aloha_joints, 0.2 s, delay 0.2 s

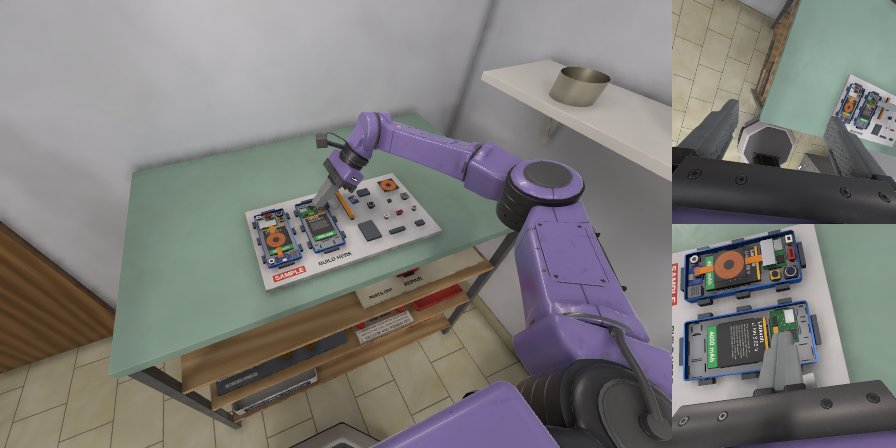R joints 94 43 78 67 111 83 -100, 616 -185 43, -1 63 -77, 100 1 0, 0. L joints 167 -9 -34 75 66 -108 -162, 506 339 384, 28 -18 -94, 17 -96 23, 94. Torso joints 634. Base. Head -22 48. Camera 123 -30 529, 62 -25 -74, -37 -93 0
[2.907, -0.150, -0.591, 1.305, 1.156, -1.889, -2.831, 1.00, 1.649, 0.752, 1.363, 1.175, 1.934, 1.454, -1.745, 0.00, 0.634, 0.000, 0.000, 0.000, -0.384, 0.836]

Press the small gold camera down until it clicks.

[2.905, -0.149, -0.591, 1.303, 1.156, -1.889, -2.830, 1.00, 1.636, 0.748, 1.362, 1.168, 1.937, 1.445, -1.752, 0.00, 0.634, 0.000, 0.000, 0.000, -0.383, 0.836]
